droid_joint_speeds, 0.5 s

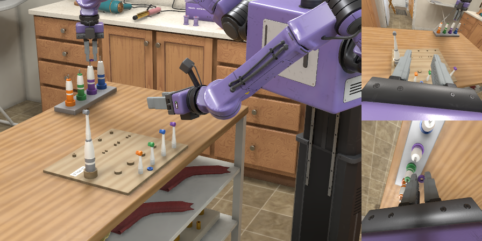R joints 153 51 -50 60 15 -75 -102, 300 -768 170, 0 0 -100, -86 50 0, 15. L joints 127 16 36 107 95 -40 38, 489 -96 242, 15 -96 -25, -99 -15 -1, 42. Torso joints 786. Base. Camera 1300 1019 742, -57 -73 -37, -79 62 0

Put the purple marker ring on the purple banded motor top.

[-0.11, 0.14, 0.09, -0.30, 0.07, -0.21, 0.14, 0.90, 0.00, 0.00, 0.00, 0.00, 0.00, 0.00, 0.00, 0.55, 0.000, 0.000, 0.000, 0.000]
